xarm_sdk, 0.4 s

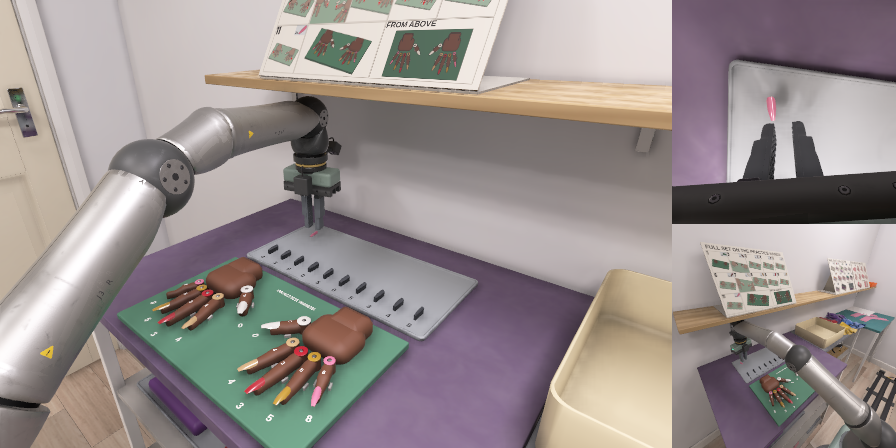R 702 172 44, 0 -1 -100, 23 -97 1, 15. Base. Camera 125 -398 414, 68 60 -42, 65 -76 -2
arm.set_servo_cartesian([701.5, 172.3, 43.6, 179.6, 0.3, 13.1])
arm.set_gripper_position(116)
base.move(0.0, 0.0, 0.0)

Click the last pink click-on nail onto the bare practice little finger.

arm.set_servo_cartesian([717.9, 187.2, 46.4, 180.1, 0.4, 12.8])
base.move(0.0, -0.1, 0.0)
